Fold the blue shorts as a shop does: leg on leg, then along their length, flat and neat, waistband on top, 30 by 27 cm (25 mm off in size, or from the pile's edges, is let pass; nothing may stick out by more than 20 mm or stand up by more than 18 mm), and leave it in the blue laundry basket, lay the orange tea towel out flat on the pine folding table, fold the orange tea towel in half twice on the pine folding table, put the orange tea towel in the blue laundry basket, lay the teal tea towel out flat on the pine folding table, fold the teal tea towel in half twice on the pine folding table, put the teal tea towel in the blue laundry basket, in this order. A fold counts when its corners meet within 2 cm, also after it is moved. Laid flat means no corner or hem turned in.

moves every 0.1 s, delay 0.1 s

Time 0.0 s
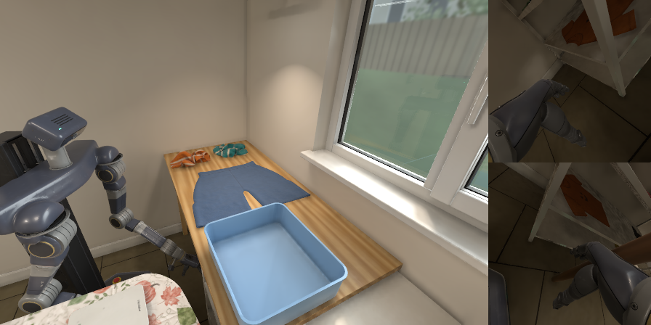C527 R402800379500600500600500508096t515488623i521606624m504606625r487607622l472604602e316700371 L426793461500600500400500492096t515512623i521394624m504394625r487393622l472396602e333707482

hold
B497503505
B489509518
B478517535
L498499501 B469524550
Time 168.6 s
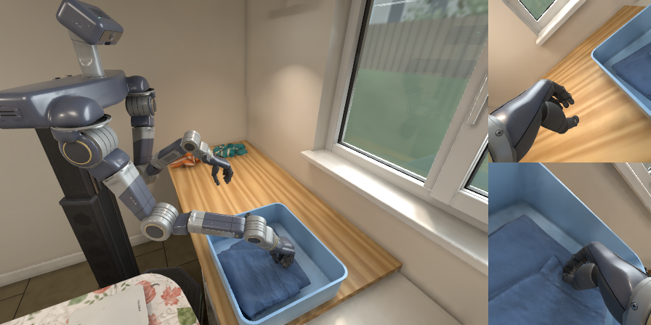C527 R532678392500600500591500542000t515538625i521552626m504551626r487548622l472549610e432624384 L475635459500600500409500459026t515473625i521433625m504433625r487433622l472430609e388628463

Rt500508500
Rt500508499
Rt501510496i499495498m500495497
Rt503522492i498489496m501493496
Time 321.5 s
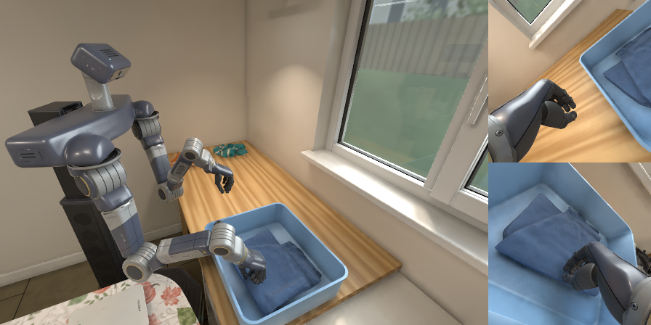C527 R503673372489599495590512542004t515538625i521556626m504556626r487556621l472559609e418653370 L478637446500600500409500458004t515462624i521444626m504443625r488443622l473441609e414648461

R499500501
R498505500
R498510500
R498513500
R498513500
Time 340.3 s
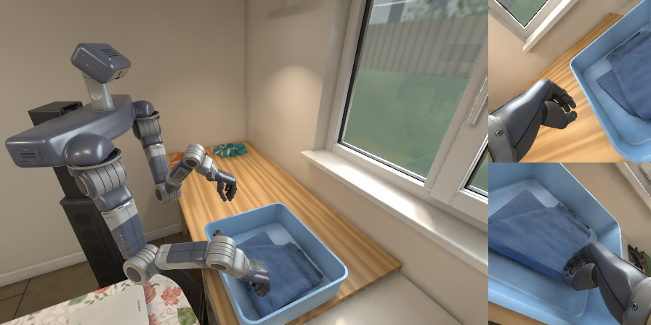C527 R505671361494600497591507542005t515537625i521556626m504557626r487556621l472559609e420652367 L480638438499600499409499458004t515463624i521443626m504444625r488443622l473441609e412645454

R497503504 L491496527e488504498
R498501502 L494498517e493502498
R499500501
hold
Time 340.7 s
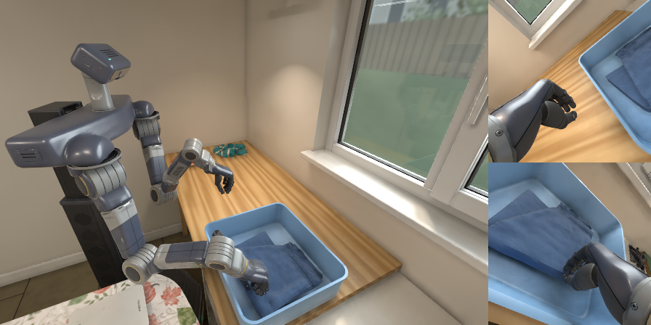C527 R504672362494600497591507542005t515537625i521556626m504557626r487556621l472559609e419653368 L478637445500600500409500458004t515463624i521443626m504444625r488443622l473441609e409646453

hold
hold
hold
R499503501
R499509501
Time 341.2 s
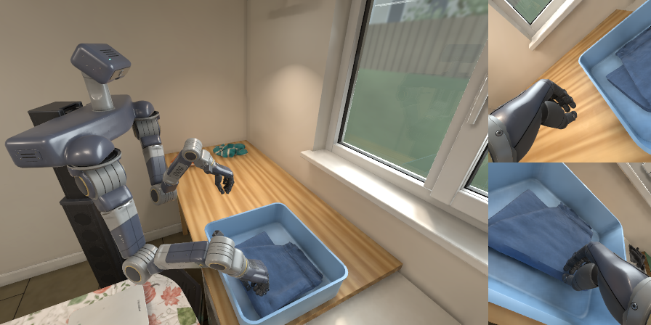C527 R505673362494600497591507542005t515537625i521556626m504557626r487556621l472559609e419653368 L478637445500600500409500458004t515463624i521443626m504444625r488443622l473441609e409646453

R499513501
R499514501
R498514501
R499514501
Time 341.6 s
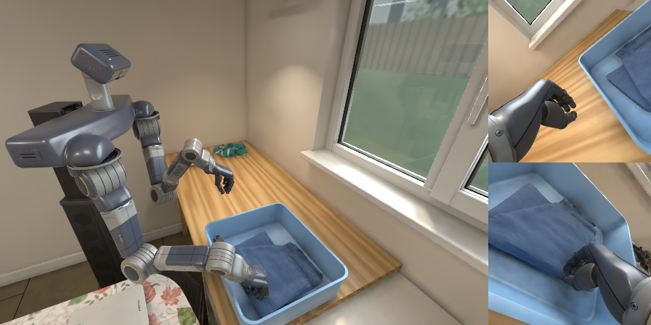C527 R505678362494600497591507542005t515537625i521556626m504556625r487556621l472559609e417653369 L478637445500600500409500458004t515463624i521443626m504444625r488443622l473441609e409646453

R498513501
hold
R497509500t503502499i501503500
R498508500i501504501r500501501
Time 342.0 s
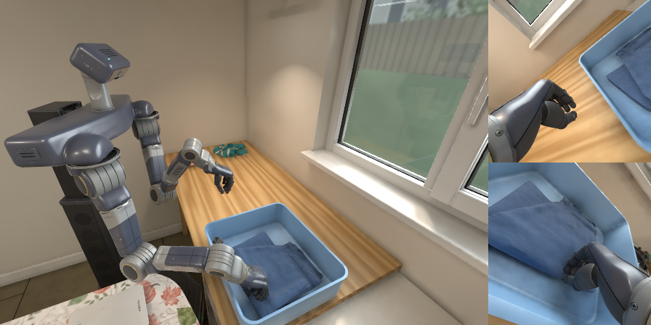C527 R505679362495600497591506542004t513536625i521554625m504555624r487556621l472559609e417654370 L478637445500600500409500458004t515463624i521443626m504444625r488443622l473441609e409646453

R497507500m500503502
Ri501504502
R497506501t503503500i500505502m500504502
hold
Rt503502500r501501500
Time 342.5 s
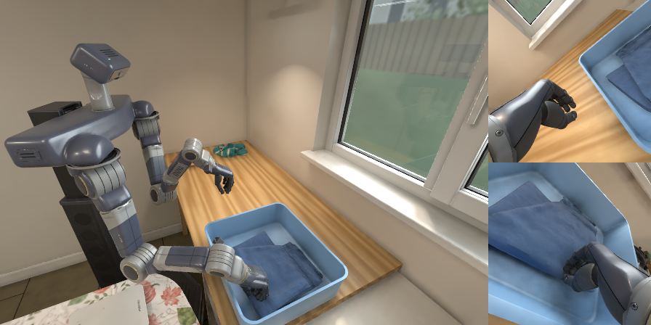C527 R505679362495600497591506542004t514537624i521555625m504556625r488557622l472559609e417654369 L478637445500600500409500458004t515463624i521443626m504444625r488443622l473441609e409646453

hold
R498506501i501505501m500504502
Rt504502499
Rr499500500
Ri500505502
Rt503501500
hold
R500500500500500500500m499503503
R499496501500500501500
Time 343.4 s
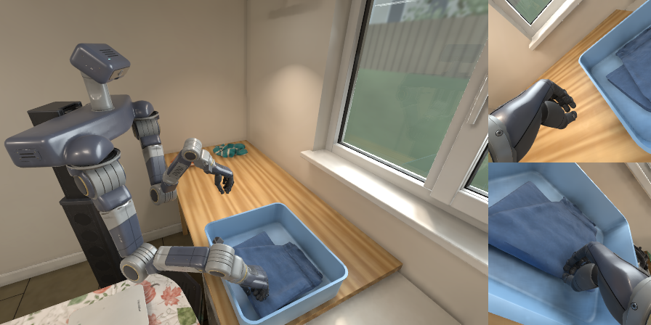C527 R505679362495600497591506542004t516538624i521556625m504557625r487557622l472559609e417654369 L478637445500600500409500458004t515463624i521443626m504444625r488443622l473441609e409646453

R498491502t501501500
R497486503t500500501
R496483504t498499501i500499500m500501500
R494485508t497499500i500497499m500498498
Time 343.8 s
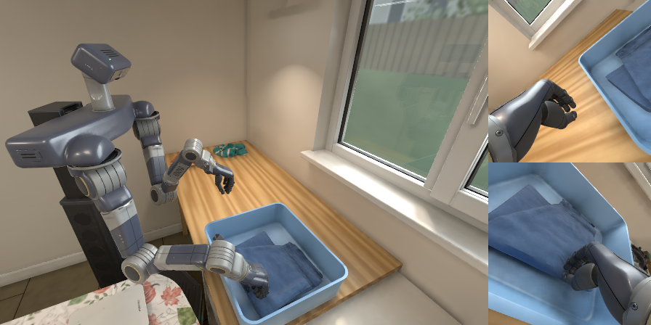C527 R504674363494600497591507542007t518538625i521561627m503559628r487557622l472559609e418653369 L479637445500600500409500458004t515463624i521443626m504444625r488443622l473441609e409646453

R491487514i500496499
R489492518
R490496518
R490501517
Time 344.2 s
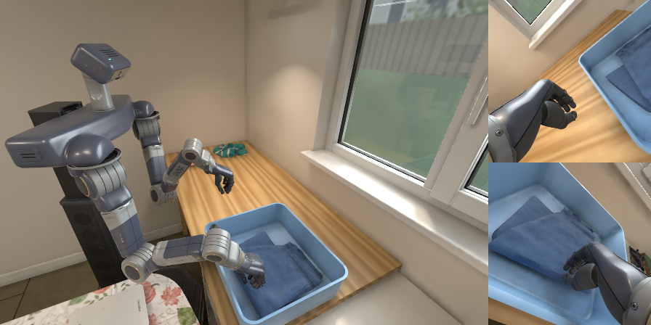C527 R501670369494600497591507542005t515538624i521557626m503557626r487557622l472559609e416654371 L478637445500600500409500458004t515463624i521443626m504444625r488443622l473441609e409646453

R489505517
R492505513
R496502506
R499500502
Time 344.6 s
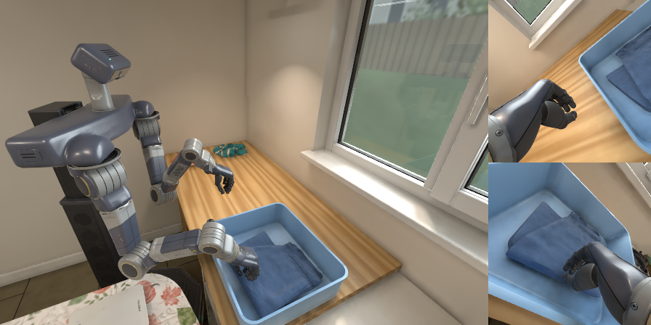C527 R498672375494600497591507542005t515538624i521556626m503557626r487557622l472559609e412655374 L478637445500600500409500458004t515463624i521443626m504444625r488443622l473441609e409646453

hold
hold
R499503501
R499509501
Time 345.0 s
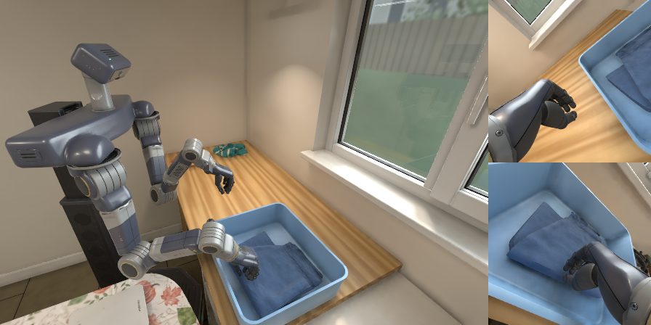C527 R498672375494600497591507542005t515538624i521556626m503557626r487557622l472559609e412655374 L478637445500600500409500458004t515463624i521443626m504444625r488443622l473441609e409646453

R498513501
R498514501
R499515501
R499514501
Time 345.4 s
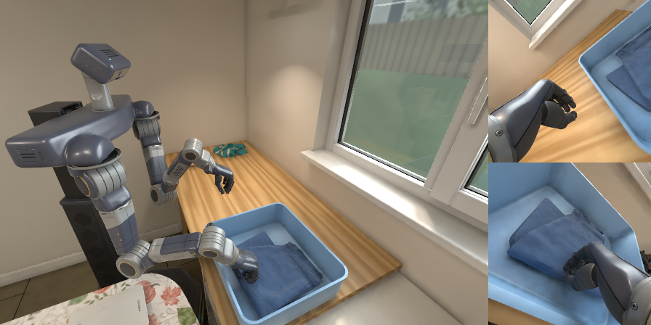C527 R498678375494600497591507542004t515538624i521556626m503557626r487557622l472559609e409656375 L478637445500600500409500458004t515463624i521443626m504444625r488443622l473441609e409646453

R498512501m501500500
R498509500t501501500i500502500
R498507500
Rt502503500i500503501m500502501
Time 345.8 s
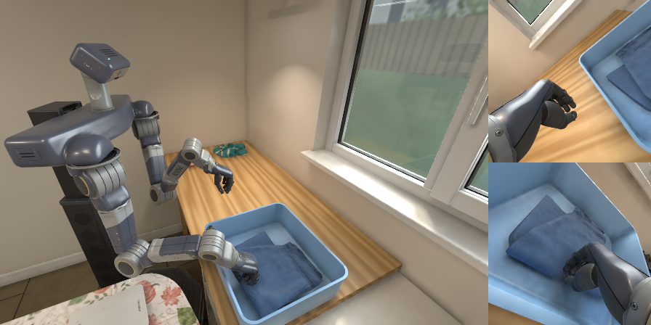C527 R498679375495600497591506542004t514535625i521554625m504555624r487557622l472559609e409656375 L478637445500600500409500458004t515463624i521443626m504444625r488443622l473441609e409646453

R497506500
R497505501t502504499i500504502m500503502
Ri500504501
Ri500504501m500503502
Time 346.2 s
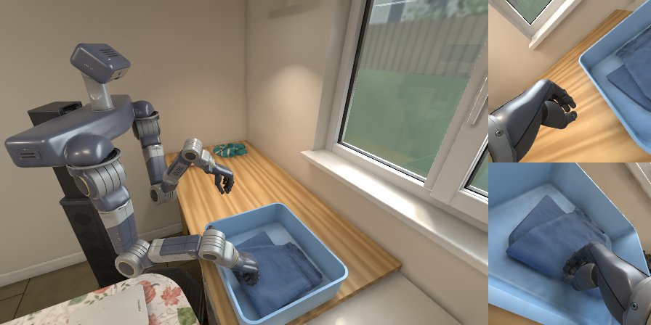C527 R498679375495600497591506542004t515537624i521555625m504555625r487557622l472559609e409656375 L478637445500600500409500458004t515463624i521443626m504444625r488443622l473441609e409646453

Rt502503499i500505501
Rm499503502
R498505501
Ri500504502m499504502
Ri500504502
Rm500504502
hold
Ri500505501
R500500500500500500500
R499495500500500501500
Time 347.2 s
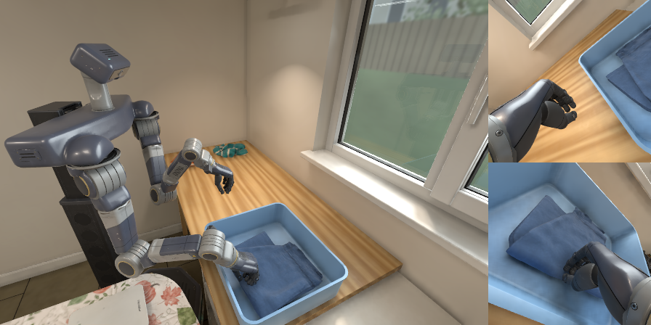C527 R498678375495600497591506542004t515538624i521557625m504557625r487557622l472559609e409656375 L478637445500600500409500458004t515463624i521443626m504444625r488443622l473441609e409646453

R498490501
R497486502t500499500
R497484503t499498501i500499500m501500500
R495485507i500497500m500498499
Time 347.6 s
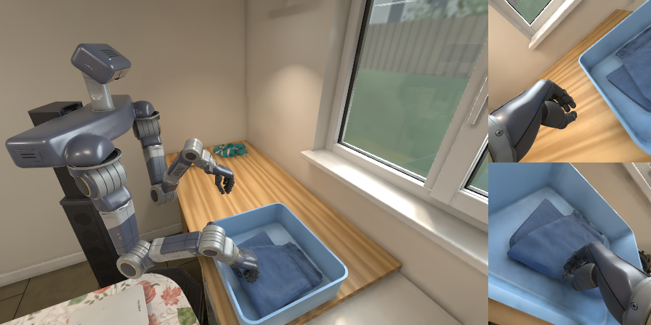C527 R497674375494600497591507542006t516539624i521560626m504559627r487557622l472559609e411656375 L479637445500600500409500458004t515463624i521443626m504444625r488443622l473441609e409646453

R492487514i500496499
R489492518m500498499
R489497518
R489501517
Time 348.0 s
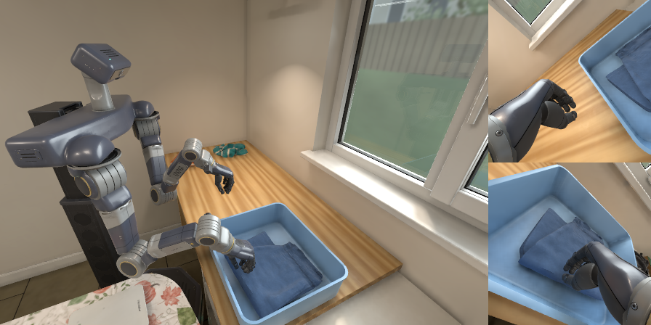C527 R494670382494600497591507542005t515537625i521556625m504557626r487557622l472559609e409656376 L478637445500600500409500458004t515463624i521443626m504444625r488443622l473441609e409646453

R489505517
R492505513
hold
hold
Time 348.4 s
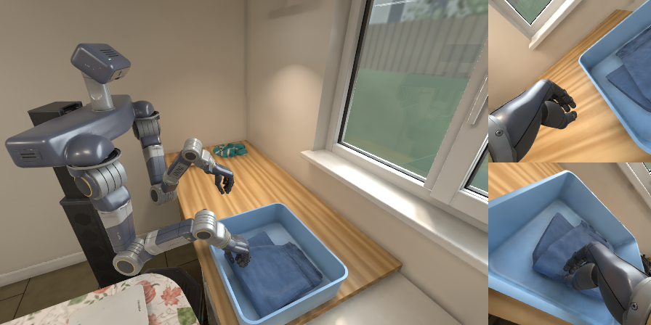C527 R491672387494600497591507542005t515537625i521556625m504557626r487557622l472559609e405657378 L478637445500600500409500458004t515463624i521443626m504444625r488443622l473441609e409646453

hold
hold
R499501501
R499506501
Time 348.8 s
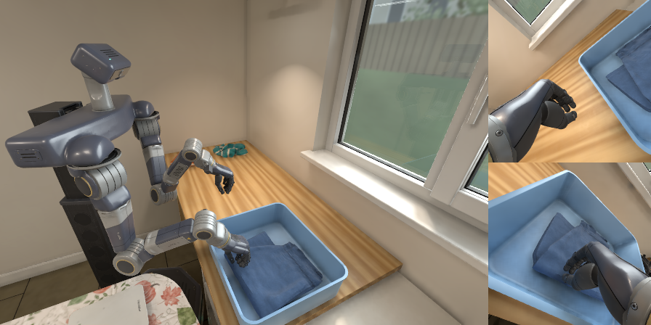C527 R491672387494600497591507542005t515537625i521556625m504557626r487557622l472559609e405657378 L478637445500600500409500458004t515463624i521443626m504444625r488443622l473441609e409646453

R499511501
R499513501
R499513501
R499513501
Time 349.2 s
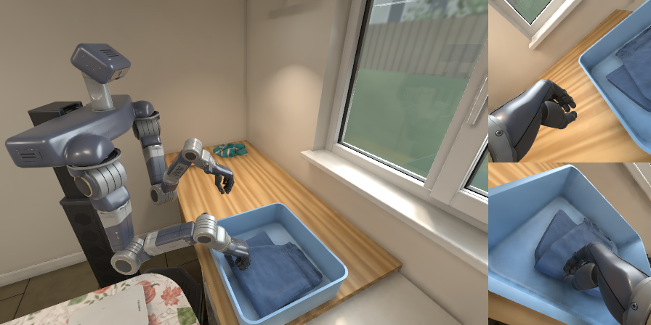C527 R491677387494600497591507542005t515537625i521556625m504557626r487557622l472559609e403657379 L478637445500600500409500458004t515463624i521443626m504444625r488443622l473441609e409646453

R499512500
R498509500
Rt500501499i501503501
R498506500t500502499
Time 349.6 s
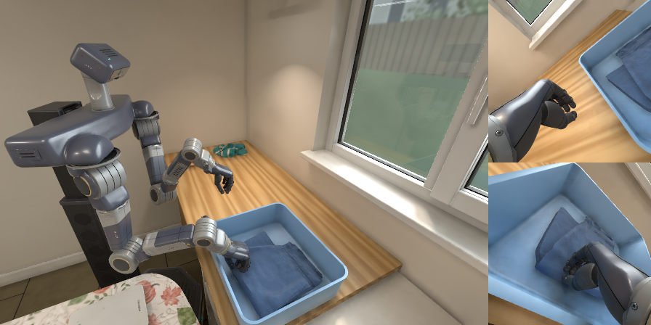C527 R491679387495600497591506542004t515536625i521554625m504555624r487557622l472559609e401657380 L478637445500600500409500458004t515463624i521443626m504444625r488443622l473441609e409646453

hold
Ri500504501m499502501
Rt500503499i500505502
Rm499503502
Rt500503499i501505502
hold
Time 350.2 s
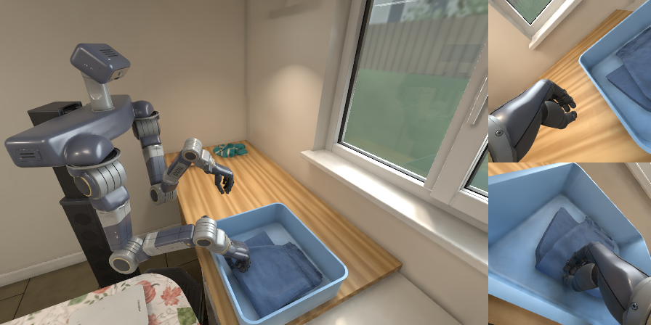C527 R491679387495600497591506542003t515538624i521555625m504556625r487557622l472559609e402657380 L478637445500600500409500458004t515463624i521443626m504444625r488443622l473441609e409646453

R498506500i501506502
R498505500m500503502
hold
Ri501506502
Rt500502500i501507502m500503502
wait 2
R499494500
R499488501i501507502
R500485501t501500500i500505501
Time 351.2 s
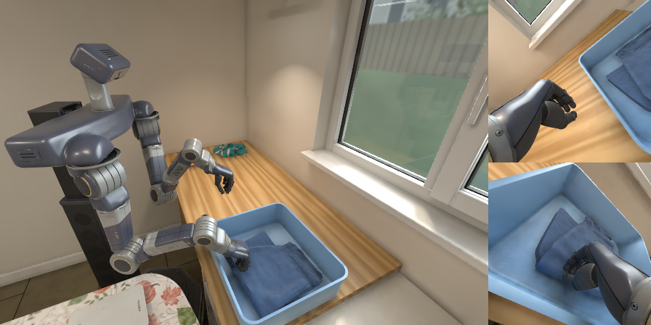C527 R491677387494600497591507542006t515539624i522561627m504558627r487557622l472559609e403657379 L479637445500600500409500458004t515463624i521443626m504444625r488443622l473441609e409646453

R500482500t500499500i499498499m500499499
R501481498t500498500i499495498
R504482497500500501500
R507483495i500497499m500499499
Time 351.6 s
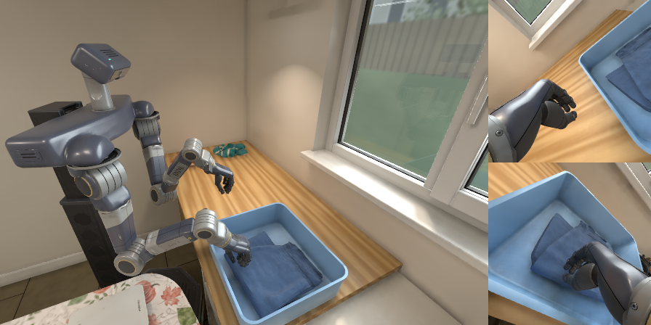C527 R492670386494600497591507542005t515538624i521558626m504557626r487557622l472559609e406657378 L478637445500600500409500458004t515463624i521443626m504444625r488443622l473441609e409646453

R510485493
R512486490i500499500
R512487490499500501500
R507492494
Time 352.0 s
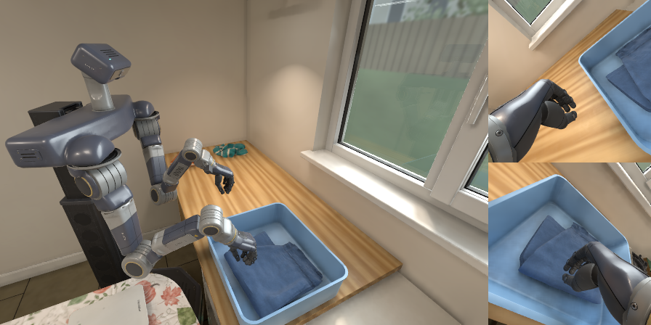C527 R497663382492600496590509542005t515537624i521556625m504557625r487557622l472559609e417654373 L478637445500600500409500458004t515463624i521443626m504444625r488443622l473441609e409646453

hold
R499499500
hold
R500499499
R506497492
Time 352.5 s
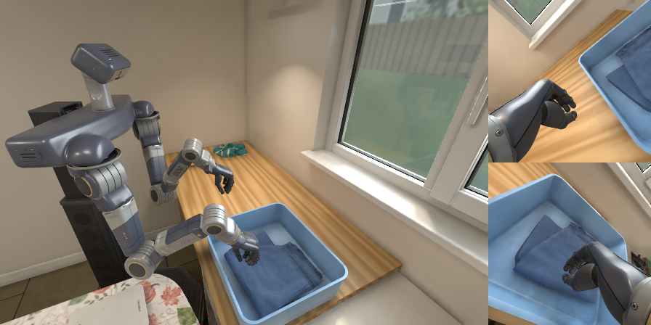C527 R498662381492600496590509542005t515537624i521556625m504557625r487557622l472559609e418654372 L478637445500600500409500458004t515463624i521443626m504444625r488443622l473441609e409646453

R512495484
R514494480
R514493480
R514493480
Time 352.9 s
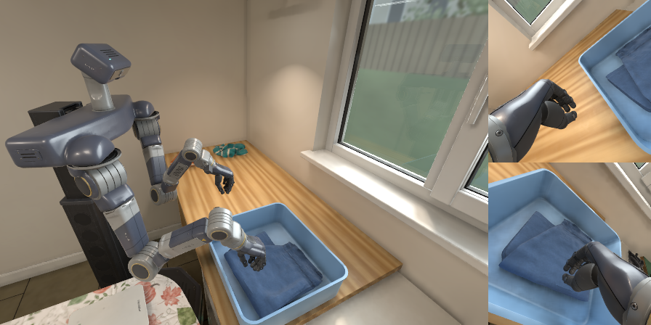C527 R504660373492600496590509542005t515537624i521556625m504557625r487557622l472559609e425651368 L478637445500600500409500458004t515463624i521443626m504444625r488443622l473441609e409646453

R514493480
R514494481
R513494482
R508496489
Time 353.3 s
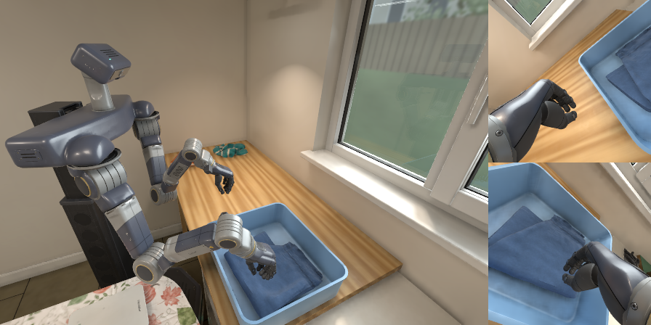C527 R511657364491600496590509542005t515537624i521556625m504557625r487557622l472559609e431647364 L478637445500600500409500458004t515463624i521443626m504444625r488443622l473441609e409646453

R502498497
hold
hold
R506501496499498497500t500491500i500509500m500509500r500508500l500508500
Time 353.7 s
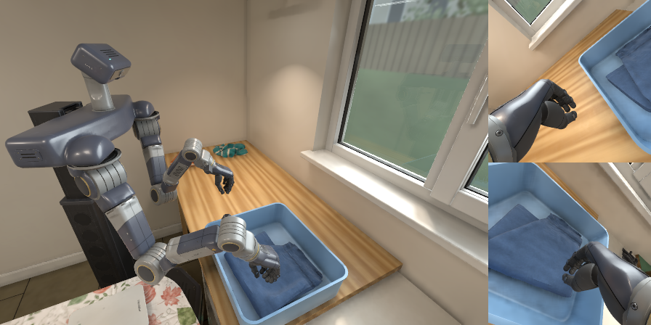C527 R511657363492600496590509542005t515537624i521556625m504557625r487557622l472559609e431646364 L478637445500600500409500458004t515463624i521443626m504444625r488443622l473441609e409646453

R514504491498496494500t500485500i500514500m500515500r501511500l499514500
R517506489497496494500i500514500m500512500l499514500
R516507491497496494500m500508500r500509500l500508500
R514508493498496494500l501503500
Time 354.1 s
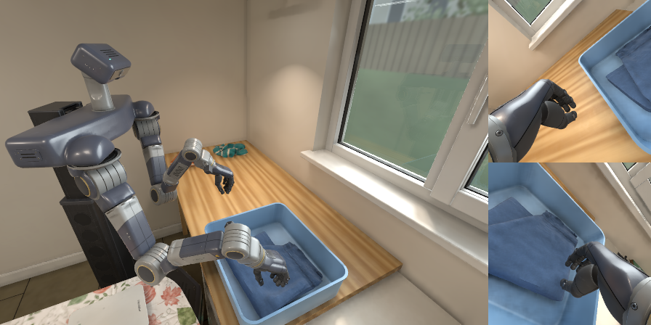C527 R519660358500600492588503547033t515523624i521571625m504570625r488569622l471573609e432646362 L478637445500600500409500458004t515463624i521443626m504444625r488443622l473441609e409646453

R512510494498496494500l501501500
R511512494498496494500
R510514495498496494500
R509517496498496495500
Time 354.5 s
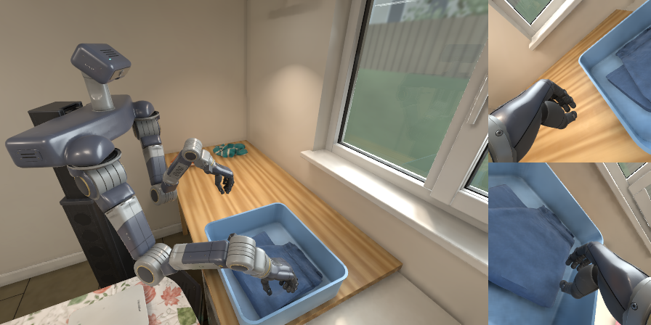C527 R525665355509599490585497552035t515522624i521571625m504572625r487572622l472574609e432646362 L478637445500600500409500458004t515463624i521443626m504444625r488443622l473441609e409646453

R508518497498497496500
R504511498499498497500
hold
hold
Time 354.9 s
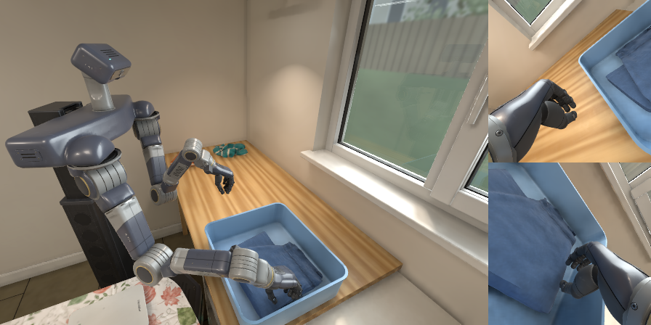C527 R527671353514598488583495555035t515522624i521571625m504572625r487572622l472574609e431646363 L478637445500600500409500458004t515463624i521443626m504444625r488443622l473441609e409646453

hold
R499499501
R499500501
R499506501
R499512501
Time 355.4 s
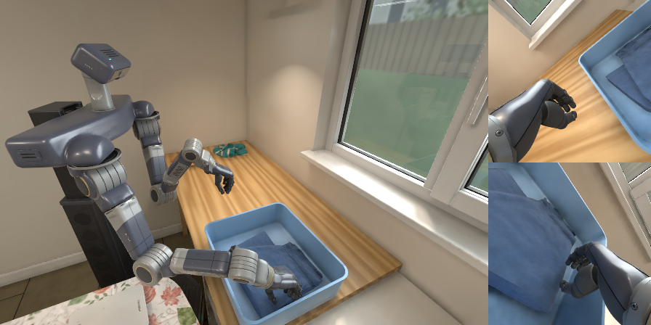C527 R527672353514598488583495555035t515522624i521571625m504572625r487572622l472574609e431647363 L478637445500600500409500458004t515463624i521443626m504444625r488443622l473441609e409646453

R499514501
R499515501
R499515501
R499514501
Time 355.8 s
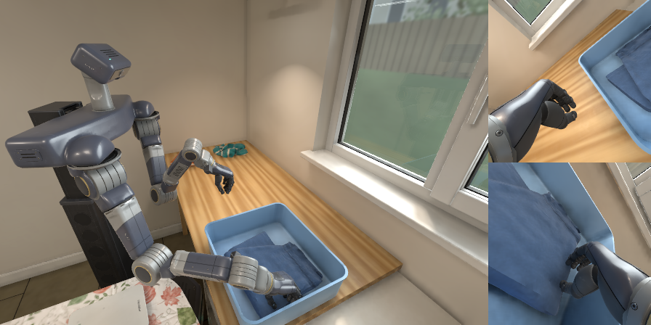C527 R527679353514598488583495555035t515522624i521571625m504572625r487572622l472574609e429648364 L478637445500600500409500458004t515463624i521443626m504444625r488443622l473441609e409646453

R499510501
R498509501
hold
R499508501t502499501i501501501
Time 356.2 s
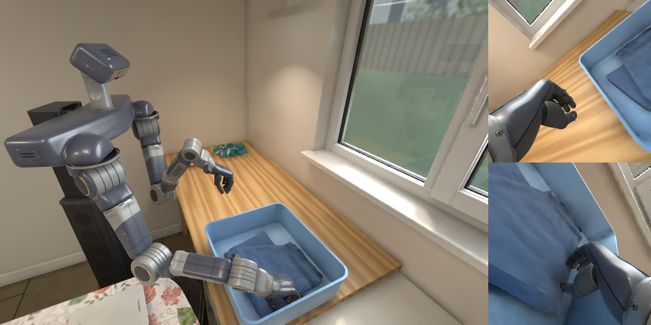C527 R527679353515598488583494555035t514522624i521571625m504572625r487572622l472574609e429648364 L478637445500600500409500458004t515463624i521443626m504444625r488443622l473441609e409646453

R499507501m500500501
hold
R498507501
Ri500502500m500501500
R498506501i500503500
Rt502499501
Rm500501500
hold
Rt503499500
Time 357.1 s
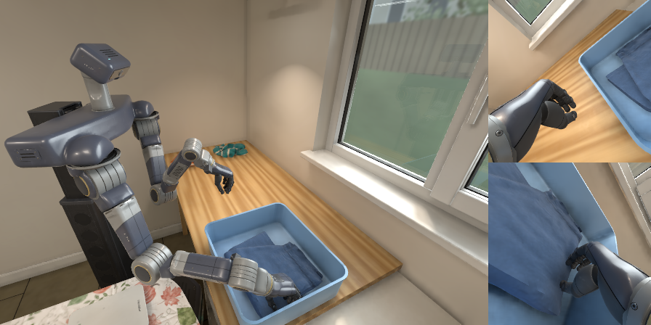C527 R528679353514598488583495555035t515522624i521571625m504572625r487572622l472574609e429648364 L478637445500600500409500458004t515463624i521443626m504444625r488443622l473441609e409646453

Rm500501500
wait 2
R498506501i501503501
R500498501500500500500
R499492501
R499487502t502498500
R499483503t501499500m500499500
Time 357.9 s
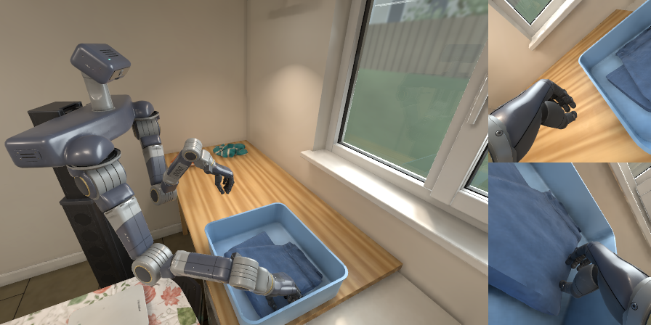C527 R528678353514598488583495555037t517522625i522574626m504573625r487572622l472574609e430647364 L479637445500600501409500458004t515463624i521443626m504444625r488443622l473441609e409646453

R501482504t499500500i499499499
R506484507t498501500i499498499
R512487510
R516492512
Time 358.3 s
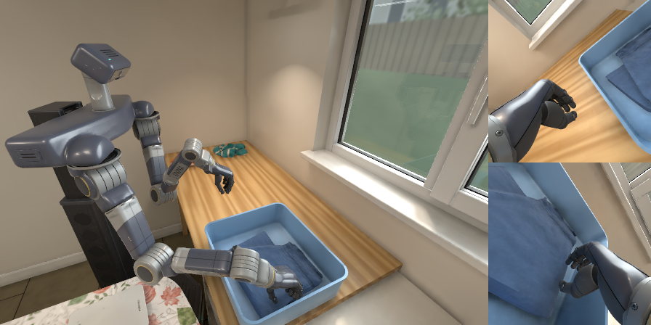C527 R529671355514598488583495555037t516521625i521573625m504572625r487572622l472574609e432646363 L478637445500600500409500458004t515463624i521443626m504444625r488443622l473441609e409646453

R517495513
R517498513
R516500512500500500500
R516504512
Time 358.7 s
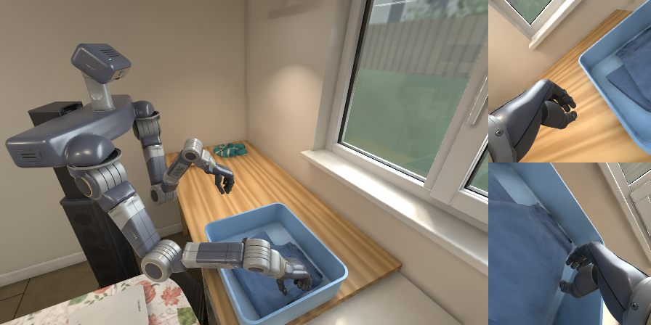C527 R538669361514598488583495555036t515522624i521572625m504572625r487572622l472574609e439642363 L478637445500600500409500458004t515463624i521443626m504444625r488443622l473441609e409646453

R514506511
R508503507
R502500503
hold
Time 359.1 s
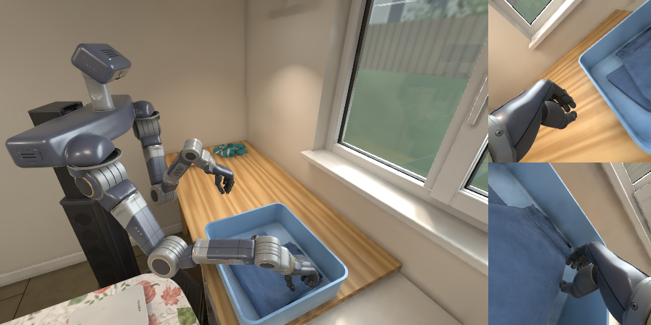C527 R543671364513598488583495555036t515522624i521572625m504572625r487572622l472574609e442640364 L479637445500600500409500458004t515463624i521443626m504444625r488443622l473441609e409646453

hold
R499504500
R499512500
R499517501
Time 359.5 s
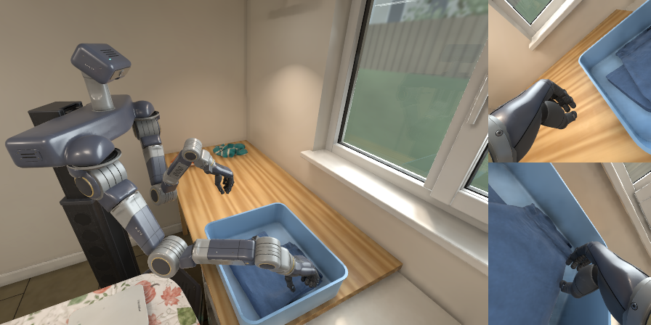C527 R543674364514598488583495555036t515522624i521572625m504572625r487572622l472574609e442640364 L478637445500600500409500458004t515463624i521443626m504444625r488443622l473441609e409646453

R499518501
R498515501
R498510501
R498508501
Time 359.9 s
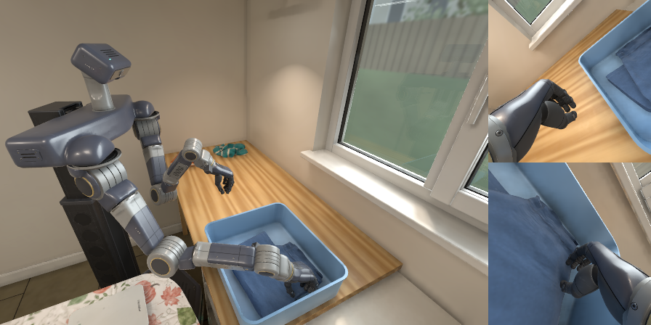C527 R543679364514598488583495555034t513523624i521572625m504571625r487572622l472574609e441641365 L478637445500600500409500458004t515463624i521443626m504444625r488443622l473441609e409646453

hold
Rm500501500
Rt503499500
Rt504498500
